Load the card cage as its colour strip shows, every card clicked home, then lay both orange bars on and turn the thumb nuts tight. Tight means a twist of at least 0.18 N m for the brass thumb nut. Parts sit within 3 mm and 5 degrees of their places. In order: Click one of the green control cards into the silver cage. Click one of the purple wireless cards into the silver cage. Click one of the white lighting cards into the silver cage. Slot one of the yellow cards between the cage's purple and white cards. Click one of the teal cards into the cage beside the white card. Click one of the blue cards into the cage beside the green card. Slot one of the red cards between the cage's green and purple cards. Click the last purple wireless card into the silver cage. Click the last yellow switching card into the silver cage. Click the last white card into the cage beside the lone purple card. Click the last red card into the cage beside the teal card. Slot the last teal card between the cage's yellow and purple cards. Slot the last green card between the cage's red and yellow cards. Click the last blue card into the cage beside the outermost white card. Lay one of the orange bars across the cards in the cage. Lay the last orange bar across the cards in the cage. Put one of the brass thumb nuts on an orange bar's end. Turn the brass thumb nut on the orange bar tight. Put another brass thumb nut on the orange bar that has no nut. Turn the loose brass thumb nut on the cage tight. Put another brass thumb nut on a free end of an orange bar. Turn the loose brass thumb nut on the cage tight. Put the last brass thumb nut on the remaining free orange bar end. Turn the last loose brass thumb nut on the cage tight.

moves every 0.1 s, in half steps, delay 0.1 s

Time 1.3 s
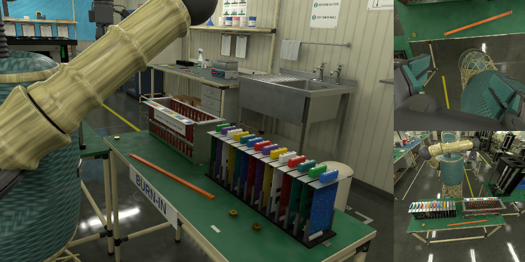C518 R424523523500600500521500402112e497485429

R500462500e500462500
R500462500e500462500
R500462500e500462500
R500462500e500462500
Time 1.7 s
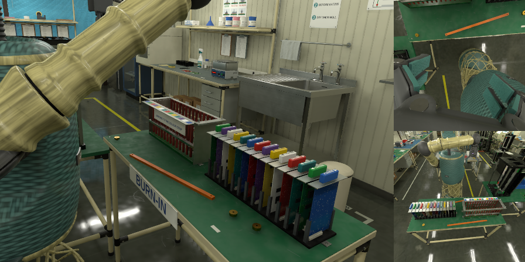C518 R424514523500600500521500402112e497476429

R500462500e500462500
R500462500e500462500
R500464500e500462500
R500462500e501462502
